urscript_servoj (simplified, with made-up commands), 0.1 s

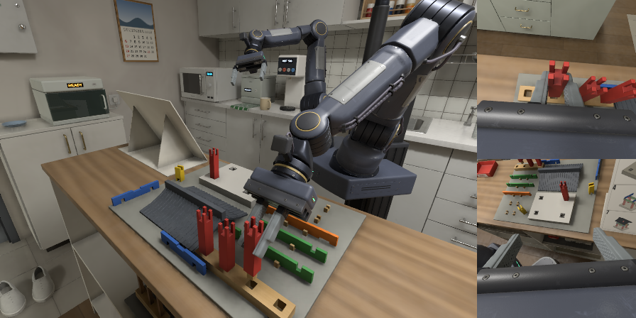R joints -33 -4 -25 105 25 59 123, 410 -108 1202, 29 70 -66, 83 -53 -19, 110. L joints 47 25 20 97 78 -22 87, 535 560 999, 59 48 -66, 63 -77 0, 21. Torso joints 527. Base. Camera 610 846 1269, -16 -91 -38, -99 17 1
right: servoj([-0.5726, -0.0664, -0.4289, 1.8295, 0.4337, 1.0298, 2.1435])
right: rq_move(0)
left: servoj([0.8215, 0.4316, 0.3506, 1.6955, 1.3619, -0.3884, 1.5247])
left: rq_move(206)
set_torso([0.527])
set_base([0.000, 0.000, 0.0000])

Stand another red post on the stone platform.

right: servoj([-0.5727, -0.0679, -0.4288, 1.8305, 0.4331, 1.0297, 2.1436])
left: servoj([0.8330, 0.3965, 0.3502, 1.7313, 1.3575, -0.3768, 1.5363])
left: rq_move(255)
set_base([0.000, 0.000, -0.0003])
